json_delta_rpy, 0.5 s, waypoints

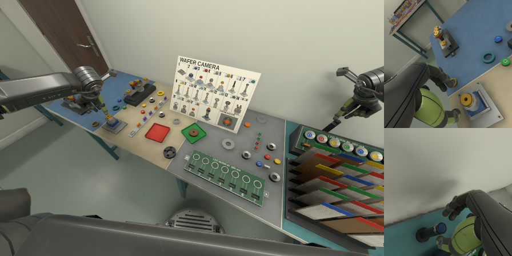R 560 -605 146, 0 0 -100, 34 -94 0, 36, tips 15 21 124, 24 72 125, 6 73 125, -10 40 66, -21 39 60. L 506 483 129, 0 3 -100, -36 -93 -2, 41, tips 15 -19 124, 24 -74 125, 6 -75 125, -10 -40 66, -22 -39 60. Base. Head 6 50. Camera 100 8 546, 63 6 -77, 10 -99 0

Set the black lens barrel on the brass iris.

{"right": {"position": {"x": -4.1, "y": -5.6, "z": -41.6}, "thumb": {"thumb_x": 0.1, "thumb_y": -0.3, "thumb_z": 0.0}, "middle": {"middle_x": -0.2, "middle_y": -0.1, "middle_z": -0.2}, "ring": {"ring_x": -0.1, "ring_y": 0.0, "ring_z": -0.6}, "little": {"little_x": 0.5, "little_y": 0.0, "little_z": -0.7}}, "left": {"position": {"x": -0.2, "y": -0.2, "z": 0.2}, "thumb": {"thumb_x": -0.1, "thumb_y": -0.2, "thumb_z": 0.0}, "index": {"index_x": 0.0, "index_y": -0.5, "index_z": -0.4}, "middle": {"middle_x": -0.2, "middle_y": -0.7, "middle_z": 0.6}, "ring": {"ring_x": 0.0, "ring_y": 0.0, "ring_z": 0.1}, "little": {"little_x": 0.4, "little_y": -0.6, "little_z": -0.6}}, "base": {"forward": -0.1, "left": -0.1, "turn_left": 0.0}}
